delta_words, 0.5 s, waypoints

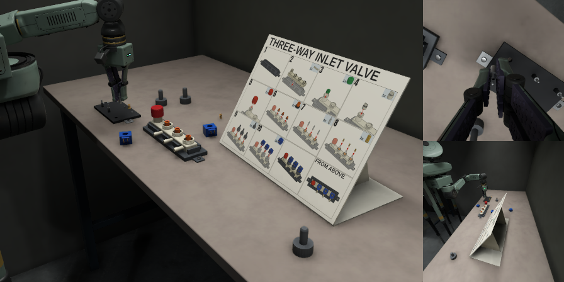R -275 455 1267, 0 100 0, -92 0 40, 6. Base. Camera 1391, -1 44 90, 100 2 0

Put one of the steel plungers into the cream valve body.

R right 104 up 35 near 83 tipaway 0 close 6 B500500500
